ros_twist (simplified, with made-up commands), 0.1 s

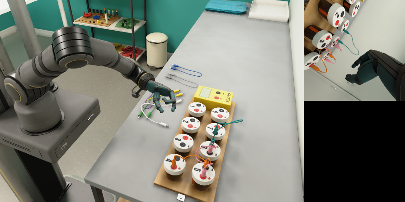R 473 153 209, 50 -83 -25, 86 51 2, 13, tips 13 21 104, 13 57 105, 5 36 62. Base. Camera 661 -414 730, -31 71 -63, 92 39 -1

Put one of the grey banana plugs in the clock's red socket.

twist: {linear: {x: 0.000, y: -0.009, z: 0.001}, angular: {x: 0.00, y: 0.00, z: 0.00}}
gripper: {position: 0.013}
thumb: {thumb_x: 0.000, thumb_y: 0.000, thumb_z: 0.000}
index: {index_x: 0.000, index_y: 0.000, index_z: 0.000}
middle: {middle_x: 0.000, middle_y: 0.000, middle_z: 0.000}
cmd_vel: {linear: {x: 0.000, y: 0.045}, angular: {z: 0.00}}
